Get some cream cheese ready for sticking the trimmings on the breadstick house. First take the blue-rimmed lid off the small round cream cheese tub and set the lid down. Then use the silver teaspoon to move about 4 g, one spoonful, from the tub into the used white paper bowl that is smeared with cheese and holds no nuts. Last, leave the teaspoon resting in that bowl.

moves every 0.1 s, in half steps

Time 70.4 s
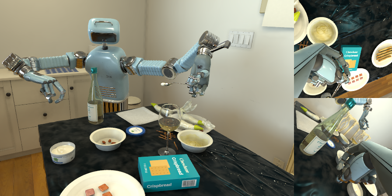C520 R393592486510599486599489489017t516572626i526605628m507606627r490563572l479560563e330567561 L550557444443501418492400505000t515424626i524412626m505411626r490436557l478437551e538558537

L588536543503490501500t501489495m500508496
L582548539504490500500
L578554534506490499500
L572564530508488499500m502509496
L564574527508488499500
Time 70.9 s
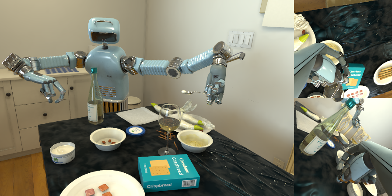C520 R393592486510599486599489489017t516572626i526605628m507606627r490563572l479560563e330567561 L573571454450504413492400500000t515425625i524412626m504412625r490436557l478437551e544559544

L555584522508488499500
L545590518510488498500m500507497
L533596512510488498500
L525596507511488500500
L517590504513488499500
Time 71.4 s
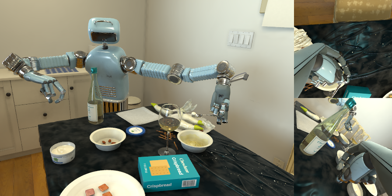C520 R393592486509599486599489489017t516572626i526605628m507606627r490563572l479560563e330567561 L585597458460512409492401491000t515425625i524413626m506411626r490436557l478437551e546569547

L507576501510490498500
L501544502506494498500
L501514502
hold
L498498501
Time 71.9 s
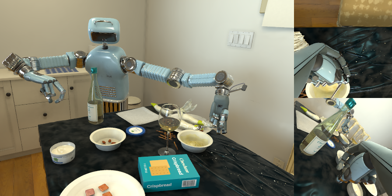C520 R393592486509599486599489489017t516572626i526605628m507606627r490563572l479560563e330567561 L586608458464517408492401486000t515425625i524413626m506411626r490436557l478437551e546574547

hold
hold
hold
L497502499500500489500
L493504499499500477500
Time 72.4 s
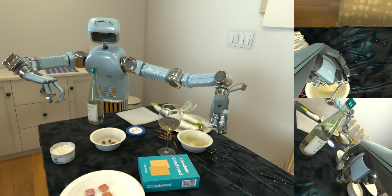C520 R393592486509599486599489489017t516572626i526605628m507606627r490563572l479560563e330567561 L586608458465518408488402485000t515425625i524413626m506411626r490436557l478437551e547576549

L491508499500500470500
L489506500498500466500e518536547
L489506500497500468500e516526543
L492508501498500475500
L497512499498500486500
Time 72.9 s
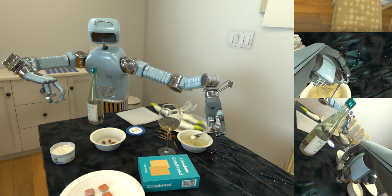C520 R393592486509599486599489489017t516572626i526605628m507606627r490563572l479560563e330567561 L584611458472526408460409486000t515425625i524413626m506411626r490436557l478437551e551585560

L502520499
L504524500499500503500
L504522500500500504500
L503512501
hold
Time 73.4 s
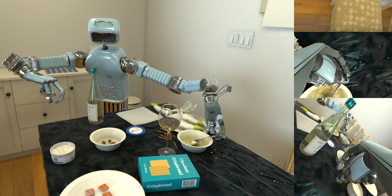C520 R393592486509599486599489489017t516572626i526605628m507606627r490563572l479560563e330567561 L585616458472526408460409486000t515425625i524413626m506411626r490436557l478437551e550588560

hold
hold
hold
hold
hold
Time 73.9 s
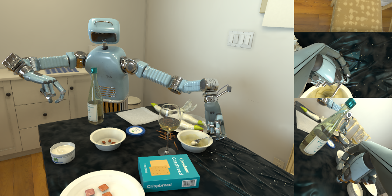C520 R393592486509599486599489489017t516572626i526605628m507606627r490563572l479560563e330567561 L585616458472526408460409486000t515425625i524413626m506411626r490436557l478437551e550588560

hold
hold
hold
L498498501501500497500
L496500502499500494500t501491497i498506498m500505498
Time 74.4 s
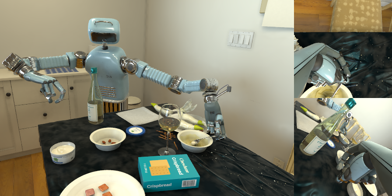C520 R393592486509599486599489489017t516572626i526605628m507606627r490563572l479560563e330567561 L585616458472527408460410486000t515425625i524413626m506411626r490436557l478437551e550588560

Lt500497499i500502499m500502499
Lt500501500i500499500m500499500
Lt500502502i500497500m499497500
Lt500506501i501495500m500495500
Lt501513499i501478500m500478500r500501506l501502504
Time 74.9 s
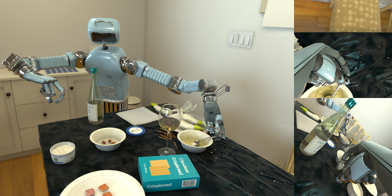C520 R393592486509599486599489489017t516572626i526605628m507606627r490563572l479560563e330567561 L584616458473527408458410486003t515428627i524409626m506408626r490436557l478437551e550589561

Lt501510499i501479501m500480501r500501505l501501504
Lt500508501m500486501r500501509l501500505
Lt500499501r500500505l501500503
Lt501495500m501499500l502502505
Lt501499498i500499500r500500503l501502505
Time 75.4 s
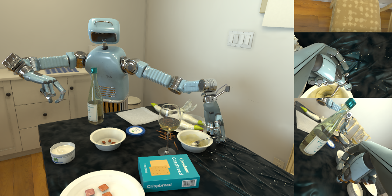C520 R393592486509599486599489489017t516572626i526605628m507606627r490563572l479560563e330567561 L584616458473527408458410486034t515438629i525389627m506388627r491437567l479439558e550589561

Lt501496497l501501504
Lr500500503
L504498505r500500503l501499501
L510496513
L518496521t500501500l500499501
